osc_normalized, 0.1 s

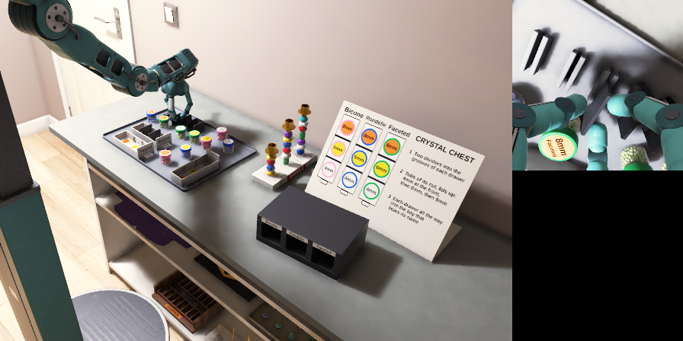R 573 170 894, 0 0 -100, -1 -100 0, 22, tips 0 -20 152, 17 10 152, -16 10 153. Base. Camera -388 -1073 1728, 62 54 -57, 68 -74 3

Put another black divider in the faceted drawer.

[0.000, 0.000, 0.000, 0.000, 0.000, 0.000, 0.84, 0.000, 0.000, 0.000, 0.000, 0.000, 0.000, 0.000, 0.000, 0.000, 0.000, 0.000, 0.000]
